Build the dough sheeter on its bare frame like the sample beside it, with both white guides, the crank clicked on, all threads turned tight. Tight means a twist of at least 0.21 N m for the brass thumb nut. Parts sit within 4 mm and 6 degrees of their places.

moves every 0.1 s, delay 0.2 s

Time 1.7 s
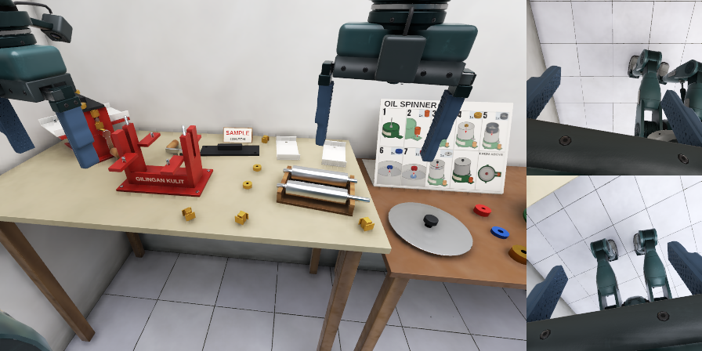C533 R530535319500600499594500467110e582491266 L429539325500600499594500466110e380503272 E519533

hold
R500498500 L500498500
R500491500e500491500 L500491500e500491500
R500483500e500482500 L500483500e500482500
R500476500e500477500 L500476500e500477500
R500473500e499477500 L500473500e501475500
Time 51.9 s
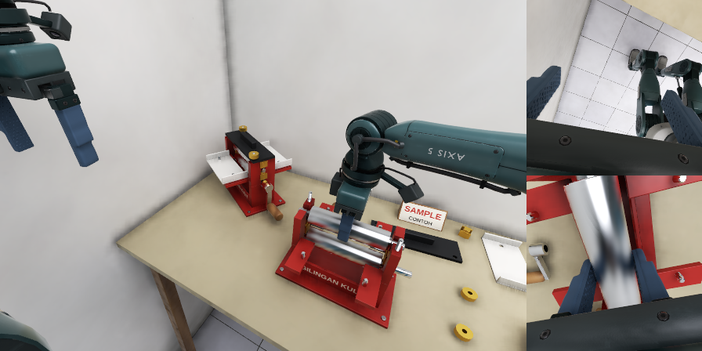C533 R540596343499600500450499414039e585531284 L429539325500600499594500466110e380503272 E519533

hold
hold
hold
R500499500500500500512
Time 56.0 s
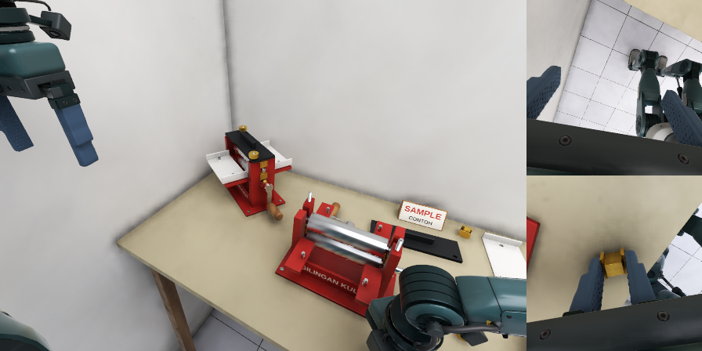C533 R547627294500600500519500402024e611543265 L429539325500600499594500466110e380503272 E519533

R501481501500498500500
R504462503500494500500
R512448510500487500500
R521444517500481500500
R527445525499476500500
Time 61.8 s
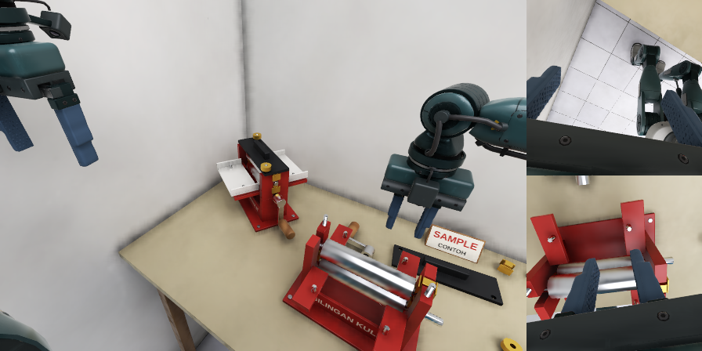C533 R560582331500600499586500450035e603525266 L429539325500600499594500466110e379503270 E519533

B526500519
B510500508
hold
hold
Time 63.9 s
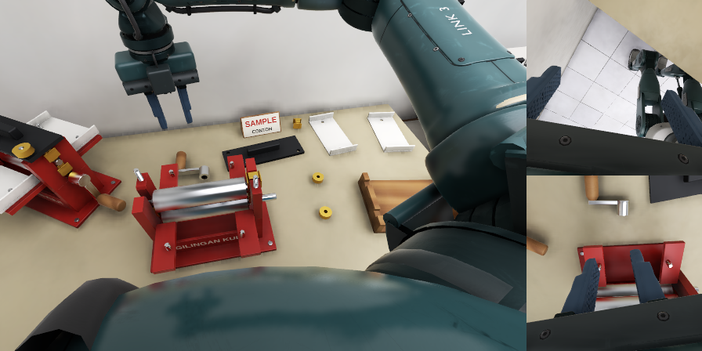C551 R456575345500600499593500536035e531519342 L379533239500600500585500552110e390497168 E468551

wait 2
R502498500500503500500
R511488502501517500500
R523479505502532501500
R532481509502543501500
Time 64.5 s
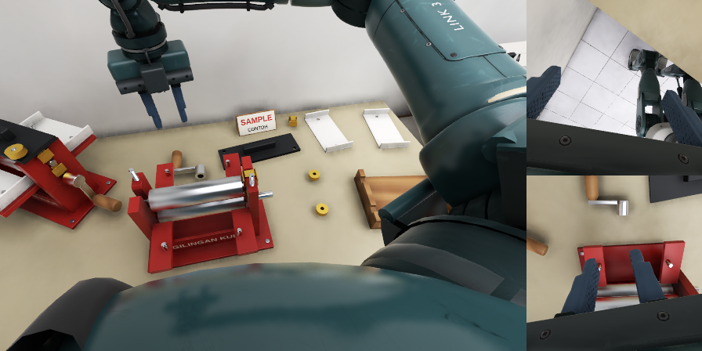C551 R455575345500600499593500536035e531519342 L379533238500600500585500553110e391497167 E467551

R537489511502547500500
R536496513502549499500e531492498
R534501513502549499500e528493497
R531504513502549499500
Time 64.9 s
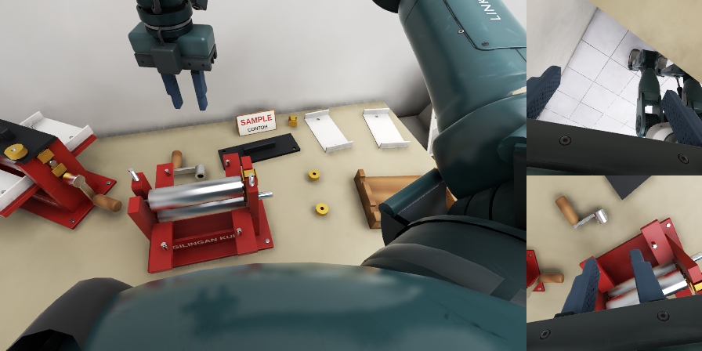C551 R467568348500600502598500480035e542515342 L379533238500600500585500553110e391497167 E467551

R529507514501549498500
R528509515501549498500
R526510515501549498500
R525511515501549497500
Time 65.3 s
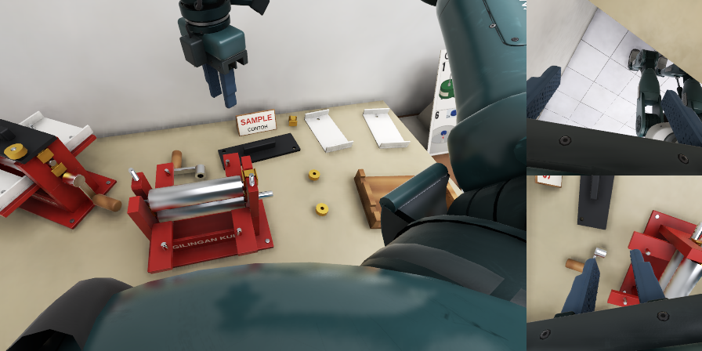C551 R481569354505600503561500421035e553513341 L379532238500600500585500553110e391497167 E467551

R523512514500549497500e510503499
R522513514499549498500e509502499
R520513515499549498500e509503499
R519514515499549498500
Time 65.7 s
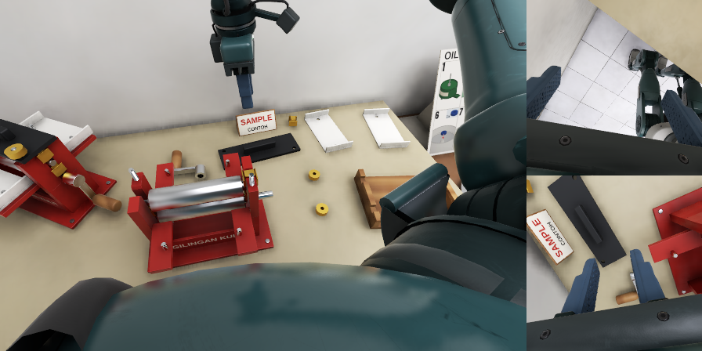C551 R491574360510599499493500400035e559515341 L379532238500600500585500553110e391497167 E467551

R518515515499549498500
R518516515498549498500
R516516516498548498500
R516516517498548499500e509507499
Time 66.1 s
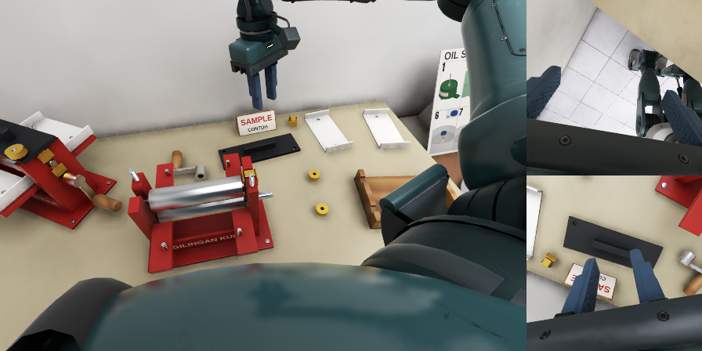C551 R500580366509599490429499429035e563518340 L379533238500600500585500553110e391497167 E467551

R515516517498549500500e509506499
R515516518498549500500e511508498
R514517519497549500500e510508498
R514518521497549501500
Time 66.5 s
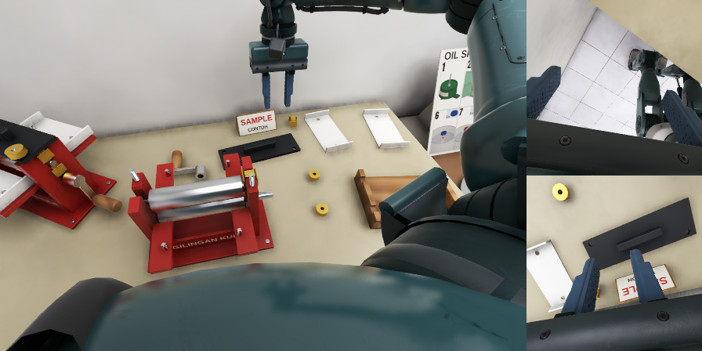C551 R506587374501598483400500493035e567521340 L379533238500600500585500553110e391497167 E467551

R514518523498548501500
R515518525498548502500
R516518527499549502500
R519518530499549502500
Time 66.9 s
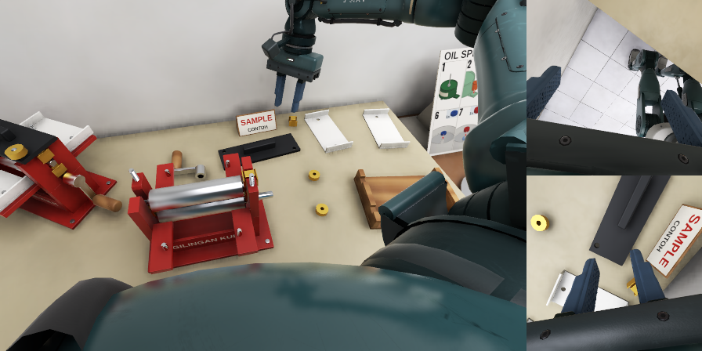C551 R513595382487598483420500560035e571525339 L379533238500600500585500553110e391497167 E467551

R519517532499547502500
R518514530500539502500
R514510523500528502500e500502500
R509505513500515501500
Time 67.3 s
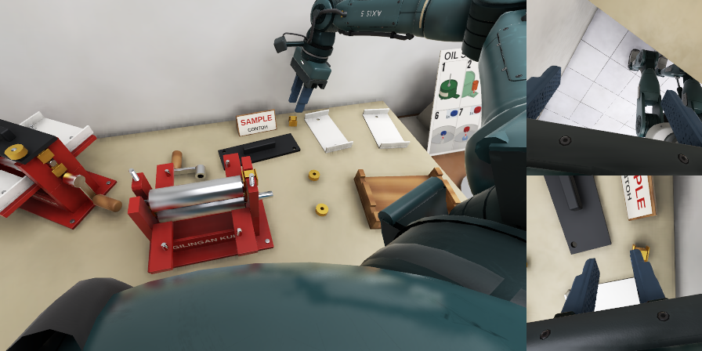C551 R520602395476597494479500598035e575529338 L379533238500600500585500553110e391497167 E467551

hold
hold
hold
hold
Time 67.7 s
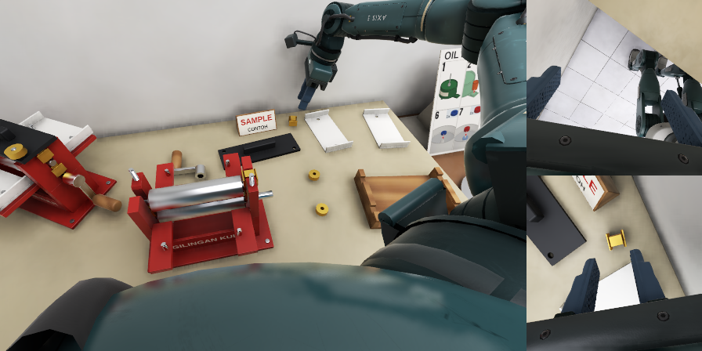C551 R524605401474597501506500600035e575530338 L379532238500600500585500553110e391497167 E467551

hold
R500499499
hold
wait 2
R491519503500499500509
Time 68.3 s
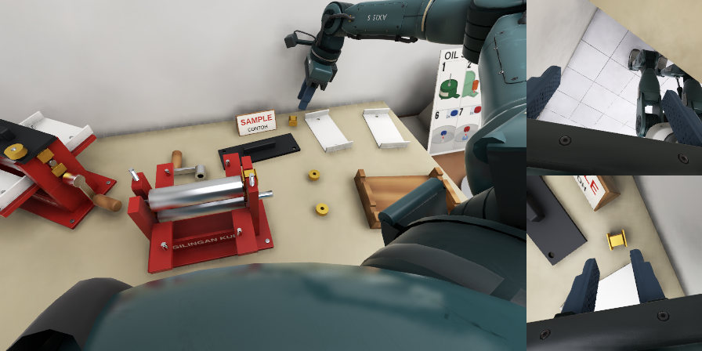C551 R524604401474597501505500600035e575529338 L379533238500600500585500553110e391497167 E467551

R484536505500498500500
R487540504
R496531502
R500517500501500500500
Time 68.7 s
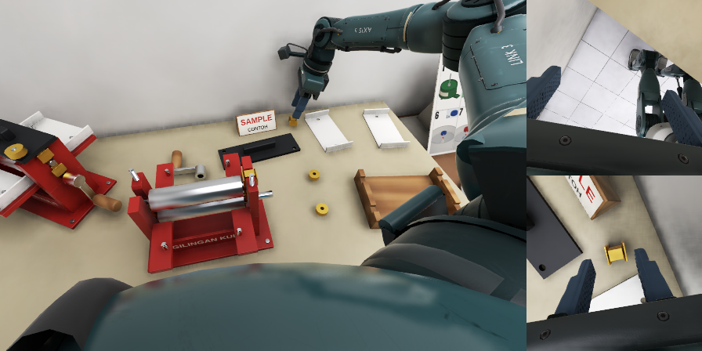C551 R520614402474597500503501600044e570533340 L379533238500600500585500553110e391497167 E467551

hold
hold
hold
R501500500500500500460
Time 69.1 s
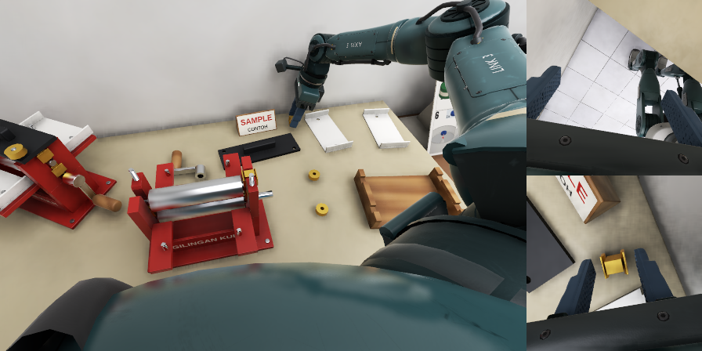C551 R520620402474597501503500600044e567537341 L379533238500600500585500553110e391497167 E467551

R500500500500500500460
R500500500500500500462
hold
hold
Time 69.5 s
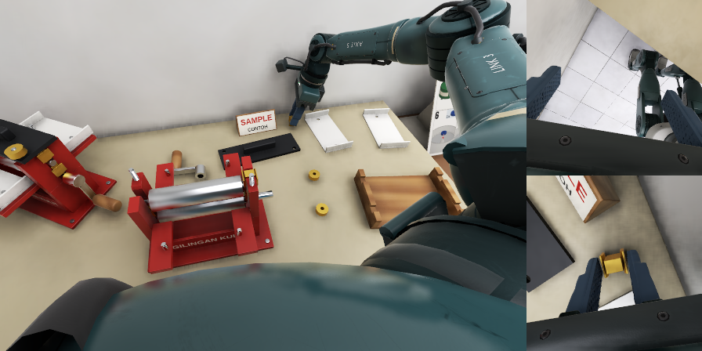C551 R520620402474597501503500600025e567537341 L379533238500600500585500553110e391497167 E467551

hold
R500497500
R500481499500498500500
R498464495500495500500
R492453482500489500500
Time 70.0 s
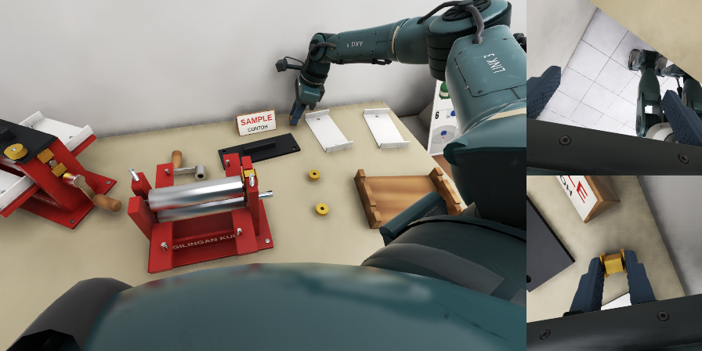C551 R520619402474597501503500600024e567537341 L379533238500600500585500553110e391497167 E467551

R486453468500483500500
R480459457500479500500
R475466451499476500500e511483493
R470472449499474500500e504485496
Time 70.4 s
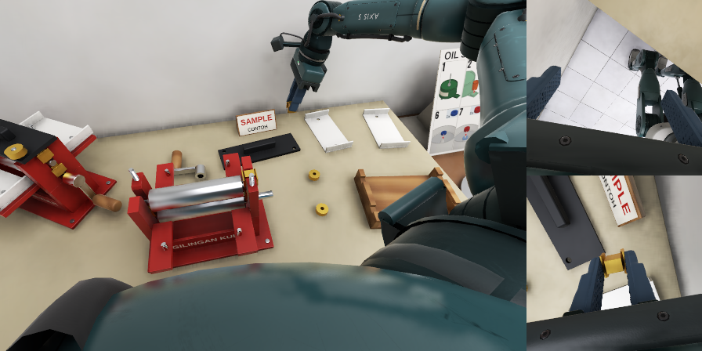C551 R516600393474597497484499599024e574529338 L379533238500600500585500553110e391497167 E467551

R468475448499473500500e498488499
R467477448499472500500e493488501
R466479448500471500500
R465481448500470500500
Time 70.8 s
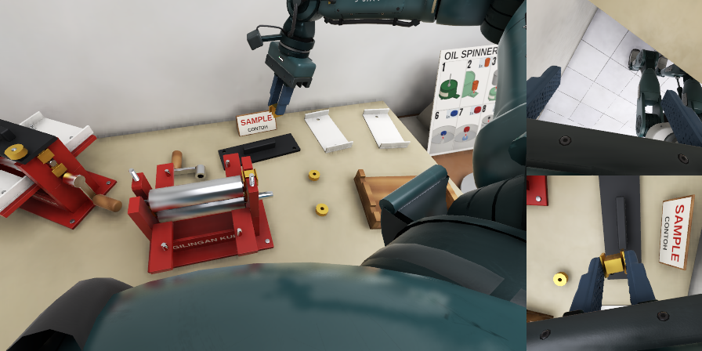C551 R503589372478597487449500586024e577522336 L379533238500600500585500553110e391497167 E467551

R464483449499470500500
R462484450499471500500
R461485451499471500500
R460486452499471500500e457486506
